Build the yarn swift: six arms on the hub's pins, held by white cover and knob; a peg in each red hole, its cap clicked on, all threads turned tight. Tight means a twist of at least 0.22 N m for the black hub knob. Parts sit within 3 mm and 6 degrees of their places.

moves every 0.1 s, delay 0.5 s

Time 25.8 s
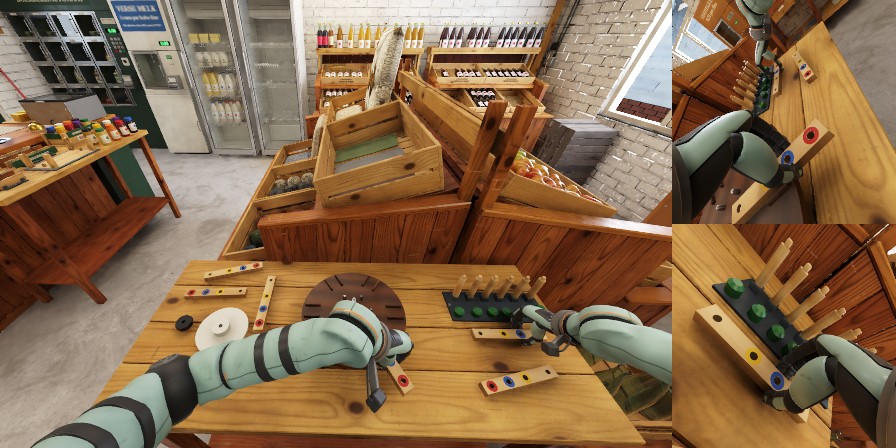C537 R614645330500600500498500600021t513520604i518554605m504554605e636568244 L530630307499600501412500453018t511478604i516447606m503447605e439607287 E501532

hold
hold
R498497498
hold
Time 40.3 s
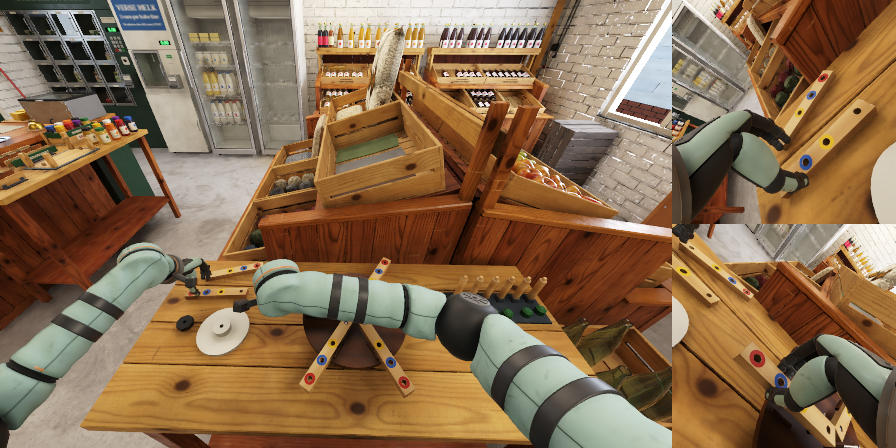C537 R478625338500600500503500600018t512523604i517554605m503555605e551585300 L410637359501600500504500400042t513488605i518433605m503433605e391598264 E501532

hold
R502498499 L502497499
R503498499 L503497499
Rt502523492m501492497
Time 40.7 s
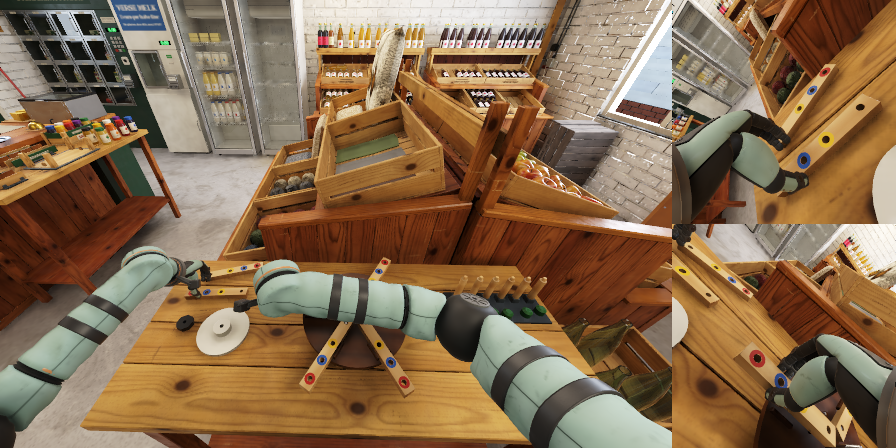C537 R478625338500600500503500600018t512523604i517554605m503555605e551585300 L410638359500600500504500400042t513488605i518433605m503433605e391599265 E501532

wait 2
R501498499500500499500 L500504498t500494500i500505500m500505500
R501499500500501498500 L500511498
R501501500500501498500 L501513499i500505500m500505500
R501502499 L502512499t500495500i500505500m500505500
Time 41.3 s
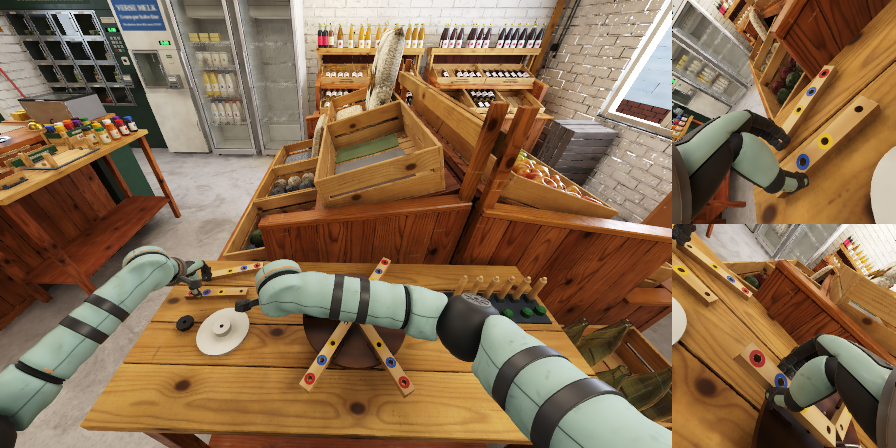C537 R479625338500600500503500600018t512523604i517554605m503555605e552585300 L411638359500600500504500400042t513488605i518433605m503433605e391599265 E501532

R502503498 L501508499t500496500i500505500m500505500
R502504498 L501504499t500496500i500505500m500505500
R501505499 Lt500496500i500505500m500505500
R500505499 Lt500495500i500505500m500505500
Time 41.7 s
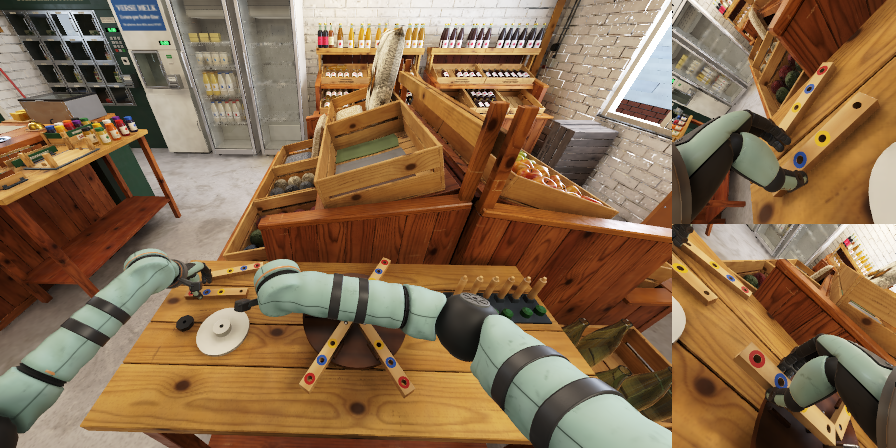C537 R479626339502600500504500600018t512523604i517554605m504555605e551585300 L411642359500600500504500400033t513483605i518438605m503438605e393600264 E501532

R501504499 Lt500495500i500505500m500505500
R501503499 Lt500495499i499503499m500502499
R501502499 Lt501486496i499508497m500504498
L501499499t502477492i499513495m500506497
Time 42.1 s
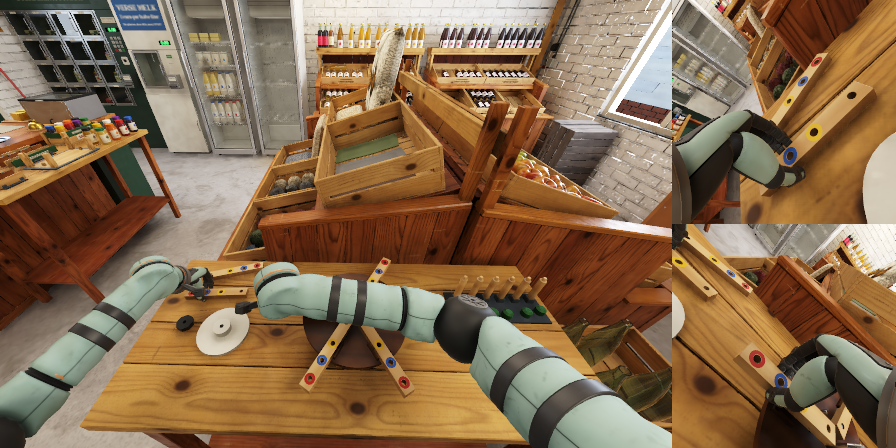C537 R479628338503600500504500600018t512523604i517554605m504555605e551586299 L411645359500600500504500400024t513480605i518443605m503443605e393601264 E501532

Lt502475491i499515495m501508497
Lt502475491i499516495m501509497
Lt502476491i499516494
hold
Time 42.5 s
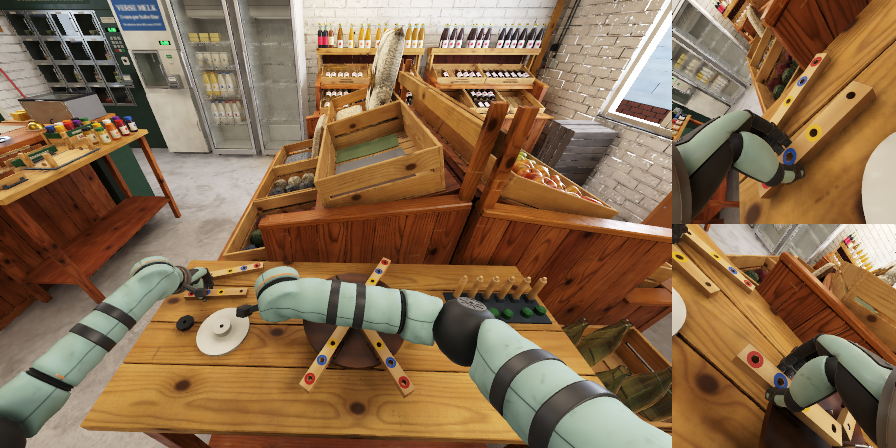C537 R479630339503600500504500600018t512523604i517554605m504555605e551587299 L411645359500600500504500400020t513478605i518446605m503445605e393601264 E501532

Li500516494
hold
R501498499500501500500
hold
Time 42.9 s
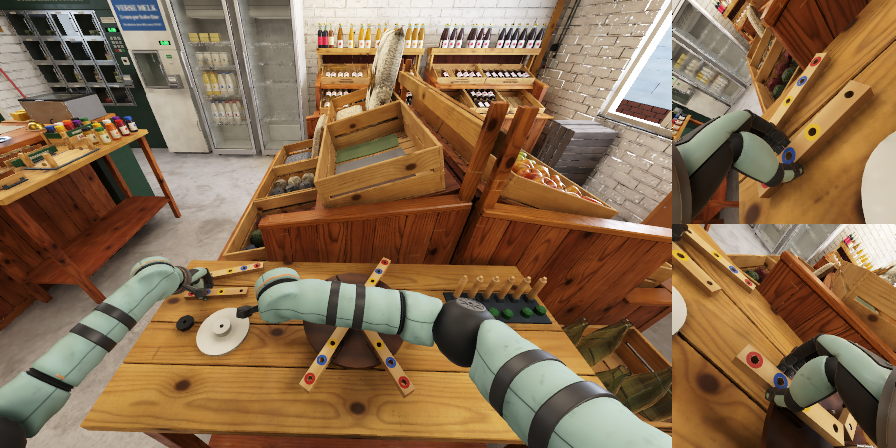C537 R479630339503600500504500600018t512523604i517554605m504555605e550587299 L411645359500600500504500400018t513477605i517446605m504446605e393601264 E501532

R502499499
R501499499
hold
hold
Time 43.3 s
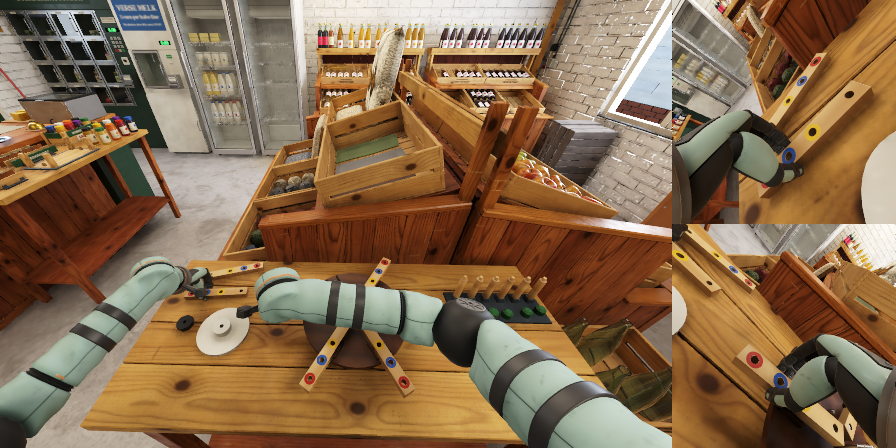C537 R479630339503600500504500600018t512523604i517554605m504555605e550587299 L411645359500600500504500400018t513477605i517446605m504446605e393601264 E501532

R502498499
hold
hold
hold
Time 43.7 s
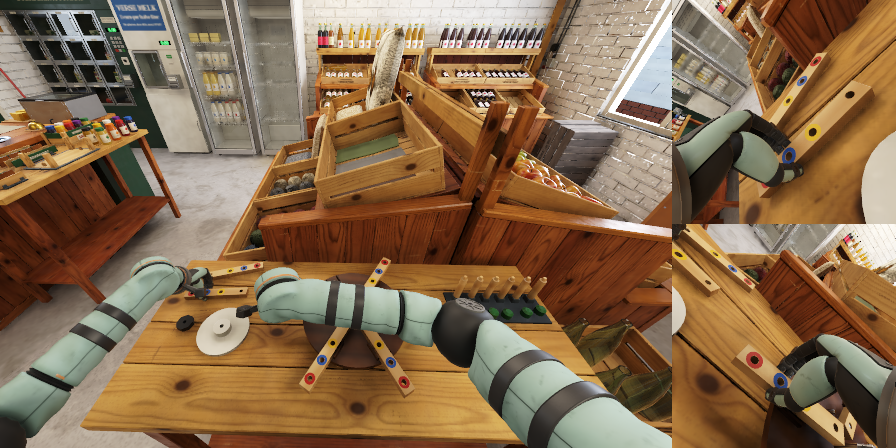C537 R479631339503600500505500600018t512523604i517554605m504555605e550587299 L411645359500600500504500400018t513477605i517446605m504446605e393601264 E501532

Rt501512497i500492498m500496499
Rt501500500i500499500m500499500 L501496499
Rt500499500i500501500m500501500 L501488499500501500500
R501496499t500499500i500502500m500502500 L503478499500504500500
R502487498501499500500t500499500i500502500m500503500e502493504 L513469500500509500500
R506478498501498500500t500498500i500503500m500503500 L525463501500514500500
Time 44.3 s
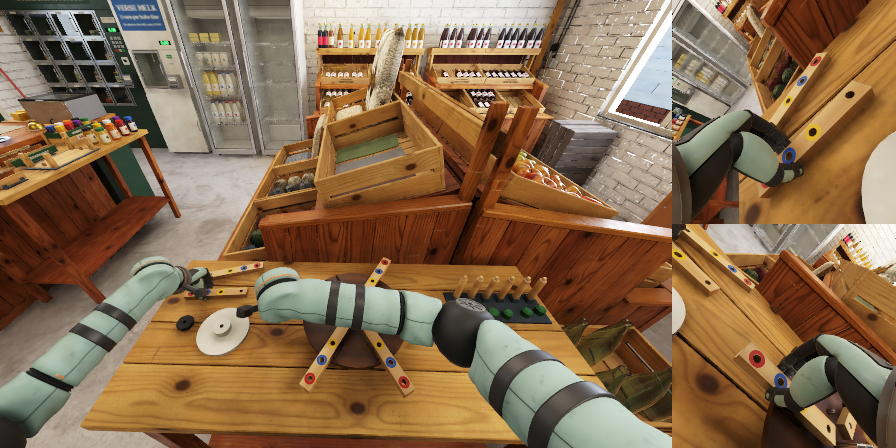C537 R479630339503600500505500600019t512523604i517554605m504555605e550587299 L411645359500600500504500400018t513477605i517446605m504446605e393601264 E501532

R519472497500495500500t500492500i500508500m500508500 L538466502500517500500e506492517
R535470496499491501500t500491500i500510500m500509500 L548472504500519500500
R547474496499489501500m500507500 L554476505500519500500
R554480495500488500500 L555479504500519500500
